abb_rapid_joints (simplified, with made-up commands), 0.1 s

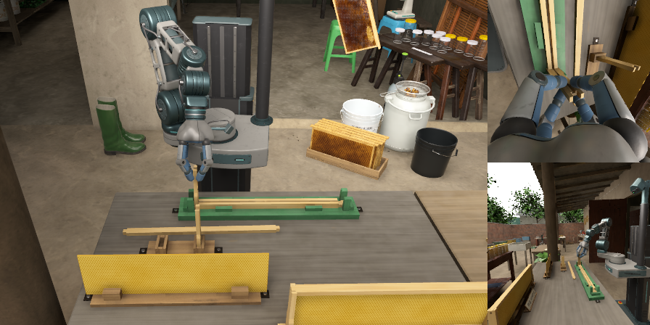R joints 44 -84 -27 146 19 37 64, 448 -15 132, 45 3 -89, 70 -63 33, 14, tips 0 -17 156, 17 0 157, 0 16 157, -15 0 156. Torso joints 509. Base. Camera 1444 183 833, -84 -5 -54, -7 100 2
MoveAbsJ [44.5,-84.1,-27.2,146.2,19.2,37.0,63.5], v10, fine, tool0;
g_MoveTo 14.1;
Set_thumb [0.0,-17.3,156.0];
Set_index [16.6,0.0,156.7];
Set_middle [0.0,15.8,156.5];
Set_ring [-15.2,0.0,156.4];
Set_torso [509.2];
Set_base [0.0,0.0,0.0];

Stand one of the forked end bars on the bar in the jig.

MoveAbsJ [44.4,-84.0,-27.4,146.2,19.3,37.1,63.5], v10, fine, tool0;
g_MoveTo 0.0;
Set_thumb [0.0,-9.9,152.5];
Set_index [1.6,-0.5,148.1];
Set_middle [1.0,0.8,148.0];
Set_ring [-1.3,-0.5,148.4];
